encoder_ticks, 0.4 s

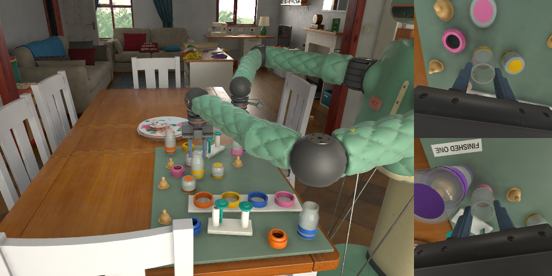R joints 94 62 -100 128 -92 84 -118, 605 -264 887, 0 0 -100, -7 100 0, 41. L joints 85 15 -87 87 -96 92 -24, 802 -117 887, 0 0 -100, -99 10 0, 41. Torso joints 590. Base. Camera 958 870 1393, -17 -90 -40, -98 19 1
3122,2748,912,3502,998,3002,708,41,3011,2220,1064,3038,959,3090,1770,41,590,0,0,2048

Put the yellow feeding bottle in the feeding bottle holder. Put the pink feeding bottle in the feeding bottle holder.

3166,2735,919,3507,1043,3024,723,36,3023,2240,1079,3065,968,3108,1944,36,584,0,0,2048
